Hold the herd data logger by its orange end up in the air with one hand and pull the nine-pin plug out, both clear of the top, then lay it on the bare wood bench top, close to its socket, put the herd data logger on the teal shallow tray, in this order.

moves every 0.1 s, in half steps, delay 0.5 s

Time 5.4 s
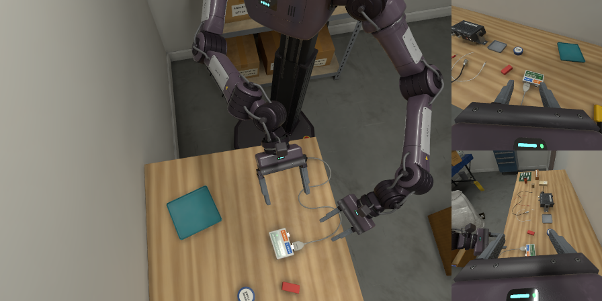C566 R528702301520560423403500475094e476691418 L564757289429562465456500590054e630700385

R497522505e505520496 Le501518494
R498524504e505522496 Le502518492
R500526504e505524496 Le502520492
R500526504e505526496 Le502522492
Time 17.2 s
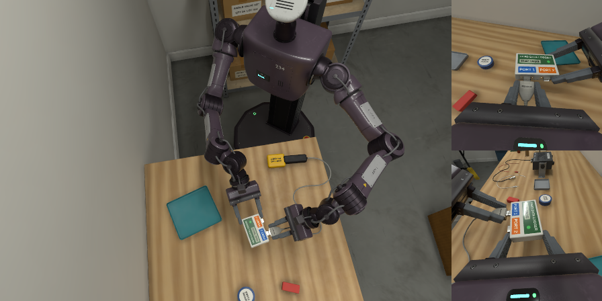C566 R503780302521560423403500474066e466776420 L523778291423561481476500597030e623755359

L496528503
L493548501
L488560498
L483564498
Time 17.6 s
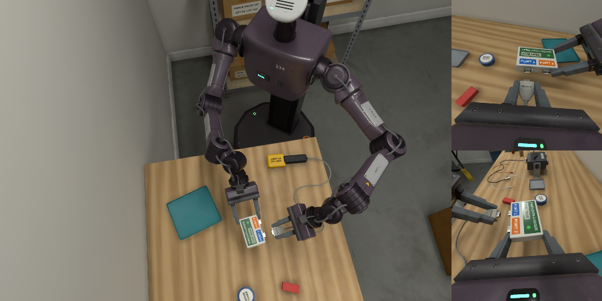C566 R503780301519560422403500476066e466776420 L525778291424562481476500597030e624755360

L483558498
L487550499
L493544501
L496536503
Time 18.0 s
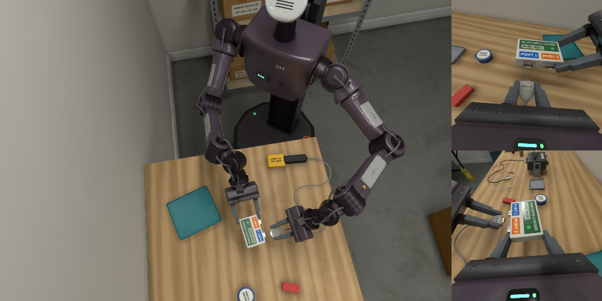C566 R503780302519560422403500476066e466776420 L523788291424562481476500597030e624758360

L498530504
L499520502
L499512502498500499524
L501504503
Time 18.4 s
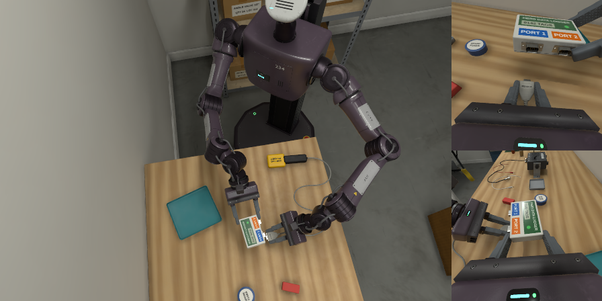C566 R503780301519560422403500476066e466776420 L520799290424562481476500597030e622761360

hold
hold
hold
hold
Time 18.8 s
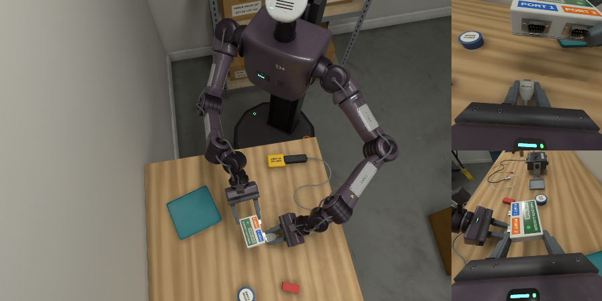C566 R503780302519560422403500476066e466776420 L520806290424562481476500597030e621764361

hold
hold
R483496511 L504486505
R463496521500498500500 L512472507
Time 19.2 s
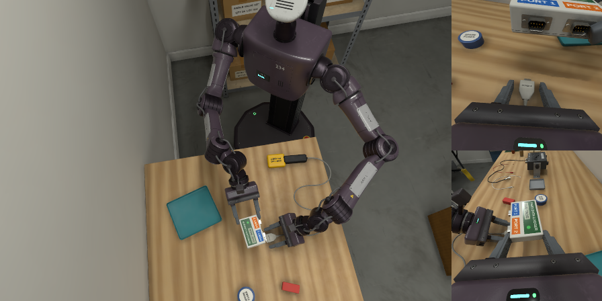C566 R503780302519560422403500476066e466776420 L520806290424562481476500597054e622764361

R440498531500494500500 L522456510
R420500538500494500500e467514523 L533444514
R411502542498494499500e464514528 L549436515
R407506545500492500500e459510530 L558434519
R407508545500492500500e457504529 L565438520
R407514545500494500500e459504532 L563448519
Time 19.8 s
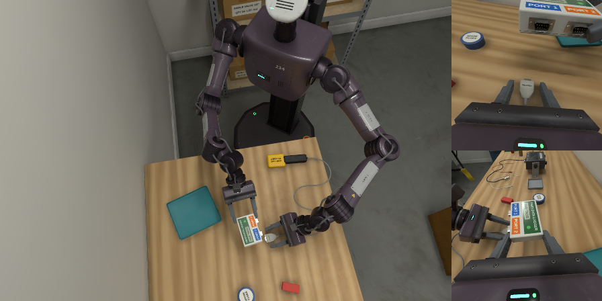C566 R499779303519560423403500475066e464777421 L522803290424562481476500597054e623763361

R408520543500494500500e461504533 L553456516
R411526542500492500500e464502533 L544464515
R421534536500494500500e469504531 L532474513
R435538530500496500500e477506529 L520482509
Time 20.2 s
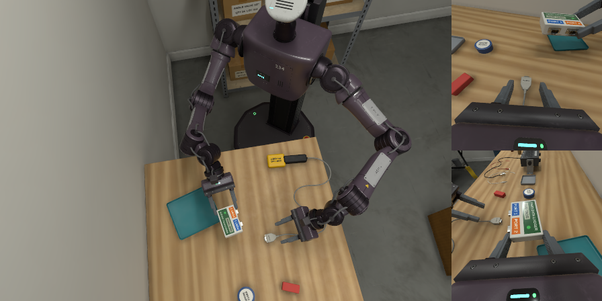C566 R480781312524560424405500470066e455780428 L531790293424562480476501597054e631756365

R455536523500496500500e487506520 L511492506
R471526516
R486514508 L501498503
hold
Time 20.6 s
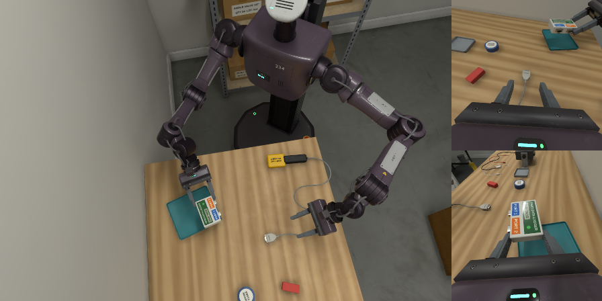C566 R460785321528561426406500465066e447782436 L544780296424562480476501597054e639748371

hold
L500498504
hold
hold
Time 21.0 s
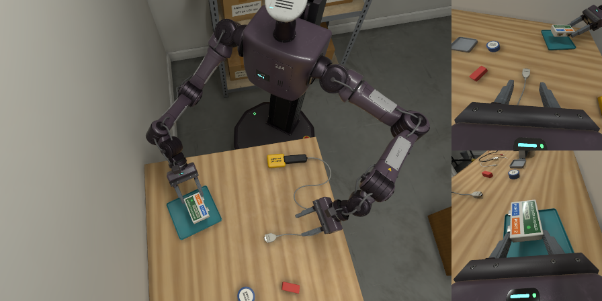C566 R449793326530561427408500462066e443784442 L547778296424562481476500597054e641746373

hold
R498496504
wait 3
R499510502500498500500
R498522499
R498530499
R499532502498500499500
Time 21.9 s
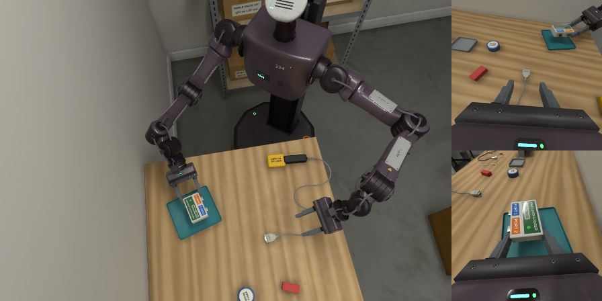C566 R448794326530561427407500462066e443784442 L547778296424562481476500597054e641746373

R498528504
R499520502
R501514503
R501510503500500500516
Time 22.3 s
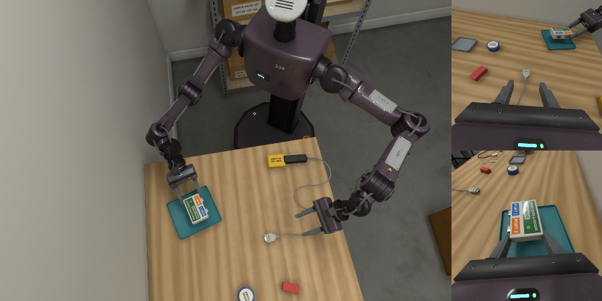C566 R448798325530562427408500461066e443784442 L547778296424562481476500597054e641746373

R501504503
hold
hold
hold
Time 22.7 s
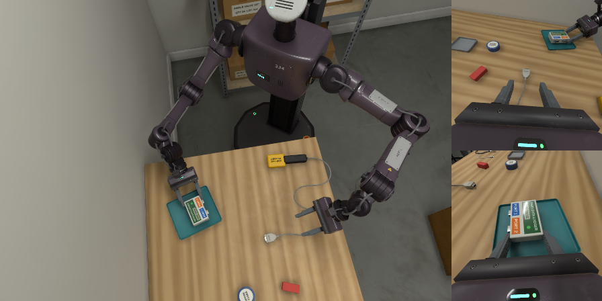C566 R448804325531561427408500461066e444786444 L547778296424562481476500597054e641746373

hold
hold
hold
R498486508
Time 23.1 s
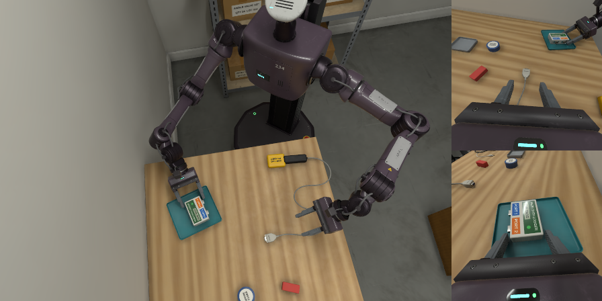C566 R448805325530561427408500461082e444787444 L547778297424562481476500597054e641746373

R496470511
R492450518e493488492
R488436525e481478497
R487424532e457460508
R484420537e444446519
R484428537e449446522
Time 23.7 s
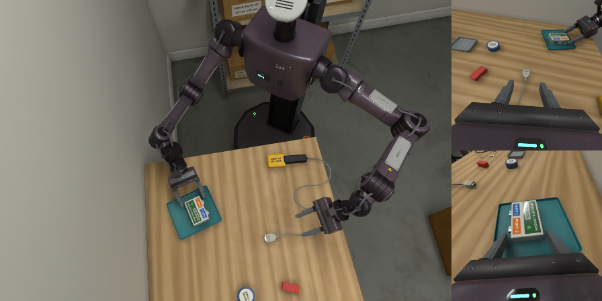C566 R448803326531561427408500461082e444786444 L547778296424562481476500597054e641746373

R486440533e459452521
R490458526e472466514
R495472518e483476506
R497486510
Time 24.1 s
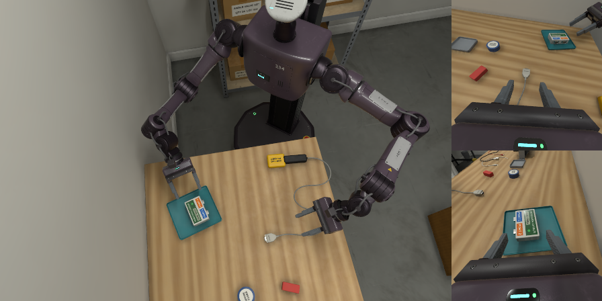C566 R445786332530561427408500461082e435779447 L547778296424562481476500597054e641746373

hold
R501498503
hold
hold
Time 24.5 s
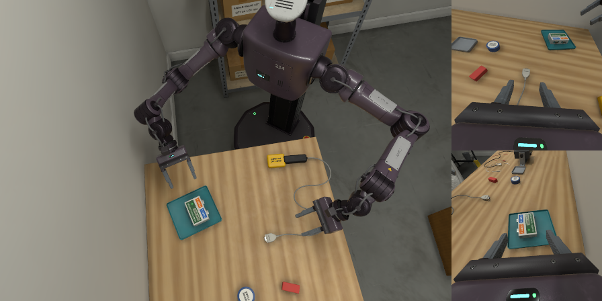C566 R443777337530562427408500461082e429772450 L547778297424562481476500597054e641746373

hold
hold
hold
hold
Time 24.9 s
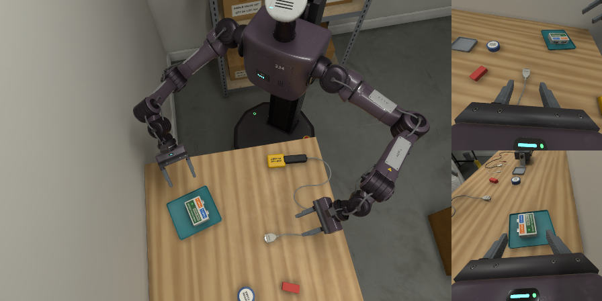C566 R443776338530562427408500461082e428771451 L547778296424562481476500597054e641746373

hold
hold
hold
hold
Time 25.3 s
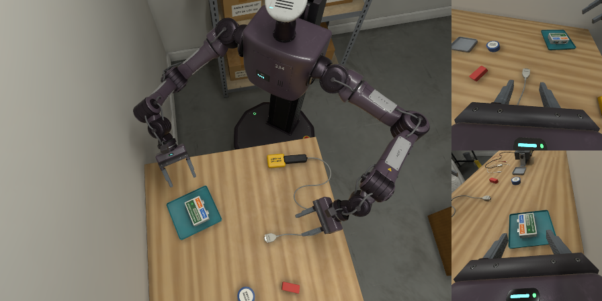C566 R443776338531561427408500461082e428771451 L547778296424562481476500597054e641746373

done
